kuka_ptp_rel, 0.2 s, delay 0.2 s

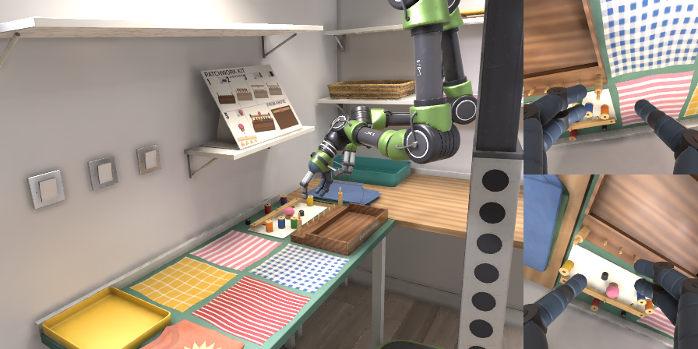R joints -26 -21 115 -49 -84 -84, 383 -191 220, 24 -5 -97, -40 90 -15, 50, tips 0 -34 145, 12 33 147, -12 33 147. L joints -37 -15 109 -47 -88 -74, 407 102 214, 30 -6 -95, 42 90 8, 50, tips 0 34 145, 12 -33 146, -12 -33 146. Torso joints 845. Base. Camera -57 1356 670, 44 -85 -28, -89 -44 -6

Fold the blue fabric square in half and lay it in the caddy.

R: PTP_REL {A1 -1.32, A2 0.37, A3 -0.07, A4 0.95, A5 1.86, A6 -4.99}
R: GRIP(50.1)
L: PTP_REL {A1 0.19, A2 -0.36, A3 0.52, A4 0.62, A5 3.06, A6 -6.13}
L: GRIP(50.7)
